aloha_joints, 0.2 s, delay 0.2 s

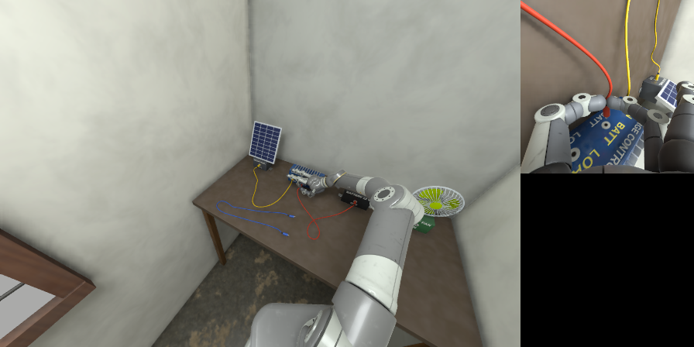R joints 40 72 38 67 7 47 -114, 822 -68 979, 43 61 -67, 34 58 74, 0, tips 0 -14 158, 30 117 163, 0 8 161, -30 118 163. Torso joints 893. Base. Camera 25 159 1771, 76 2 -65, 3 -100 0
[0.705, 1.259, 0.657, 1.171, 0.122, 0.819, -1.982, 0.00, 0.000, -0.014, 0.158, 0.030, 0.117, 0.163, 0.000, 0.008, 0.161, -0.030, 0.118, 0.163, 0.893, 0.000, 0.000, 0.000]

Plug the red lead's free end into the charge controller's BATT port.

[0.688, 1.279, 0.646, 1.106, 0.104, 0.863, -1.985, 0.00, 0.000, -0.010, 0.155, 0.030, 0.117, 0.163, 0.000, 0.002, 0.157, -0.030, 0.117, 0.163, 0.893, 0.000, 0.000, 0.000]
